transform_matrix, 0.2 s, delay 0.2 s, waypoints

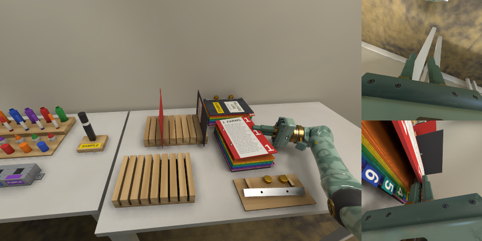R 577 -412 929, 49 87 -6, 0 7 100, 5. L 294 149 662, 19 -22 -96, 8 97 -21, 28. Base. Head -12 37. Camera 172 -19 1336, 78 -17 -61, -21 -98 0
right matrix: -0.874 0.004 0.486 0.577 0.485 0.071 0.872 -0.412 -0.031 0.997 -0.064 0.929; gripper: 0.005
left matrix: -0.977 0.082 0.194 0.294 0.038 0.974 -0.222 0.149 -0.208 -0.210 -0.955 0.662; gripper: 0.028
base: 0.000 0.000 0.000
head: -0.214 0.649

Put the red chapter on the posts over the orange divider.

right matrix: -0.874 0.013 0.485 0.574 0.483 0.114 0.868 -0.415 -0.044 0.993 -0.106 0.929; gripper: 0.012
left matrix: -0.977 0.082 0.195 0.294 0.038 0.974 -0.223 0.150 -0.208 -0.210 -0.955 0.661
